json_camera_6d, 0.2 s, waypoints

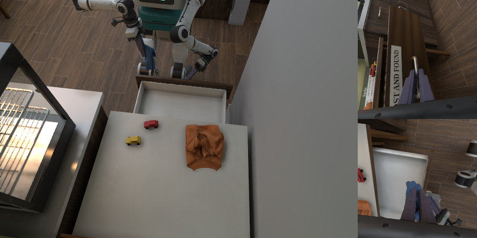R -184 -348 1254, 21 62 75, 14 -78 61, 8. L 37 -239 1517, -68 74 4, 5 -1 100, 9. Base. Camera 1829, 1 -50 -87
{"right": {"position": [-0.184, -0.348, 1.254], "rotation": [-0.968, 0.026, 0.250, 0.136, -0.783, 0.607], "gripper": 0.008}, "left": {"position": [0.037, -0.239, 1.517], "rotation": [-0.735, -0.678, 0.028, 0.048, -0.011, 0.999], "gripper": 0.009}, "base": [0.000, 0.000, 0.000]}

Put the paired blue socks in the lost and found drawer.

{"right": {"position": [-0.183, -0.349, 1.253], "rotation": [-0.966, 0.040, 0.256, 0.129, -0.784, 0.607], "gripper": 0.005}, "left": {"position": [0.037, -0.256, 1.527], "rotation": [-0.725, -0.689, 0.006, 0.041, -0.035, 0.999], "gripper": 0.000}, "base": [0.000, 0.000, 0.000]}
